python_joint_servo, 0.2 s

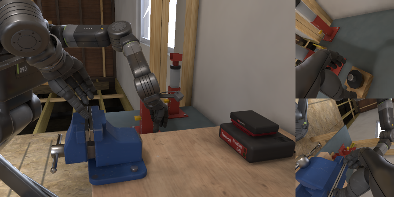R joints 99 81 -82 114 130 -72 -97, 390 -270 304, 46 21 -86, -47 88 -4, 68, tips 15 6 124, 21 88 126, 4 88 125, -13 89 122, -27 89 109. L joints 98 0 -122 68 -96 93 -35, 539 71 100, 0 0 -100, -22 -97 0, 76, tips 15 -1 124, 21 -92 126, 4 -92 125, -13 -92 121, -27 -90 109. Torso joints 257. Base. Camera 613 -753 501, -14 94 -32, 99 15 2
right.servo_j([1.731, 1.413, -1.436, 1.992, 2.269, -1.250, -1.699])
right.gripper.move(0.068)
right.move_thumb(0.015, 0.006, 0.124)
right.move_index(0.021, 0.088, 0.126)
right.move_middle(0.004, 0.088, 0.125)
right.move_ring(-0.013, 0.089, 0.122)
right.move_little(-0.027, 0.089, 0.109)
left.servo_j([1.717, 0.001, -2.122, 1.189, -1.670, 1.616, -0.613])
left.gripper.move(0.076)
left.move_thumb(0.015, -0.001, 0.124)
left.move_index(0.021, -0.092, 0.126)
left.move_middle(0.004, -0.092, 0.125)
left.move_ring(-0.013, -0.092, 0.121)
left.move_little(-0.027, -0.090, 0.109)
torso.move(0.257)
base.move(0.000, 0.000, 0.000)

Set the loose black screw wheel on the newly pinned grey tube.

right.servo_j([1.730, 1.412, -1.438, 1.993, 2.262, -1.249, -1.698])
right.gripper.move(0.067)
right.move_thumb(0.015, 0.005, 0.124)
right.move_index(0.023, 0.086, 0.126)
right.move_little(-0.028, 0.091, 0.109)
left.servo_j([1.695, -0.009, -2.131, 1.168, -1.680, 1.603, -0.612])
left.gripper.move(0.070)
left.move_thumb(0.015, -0.005, 0.124)
left.move_index(0.021, -0.090, 0.126)
left.move_middle(0.004, -0.088, 0.125)
left.move_ring(-0.013, -0.088, 0.121)
left.move_little(-0.027, -0.087, 0.109)
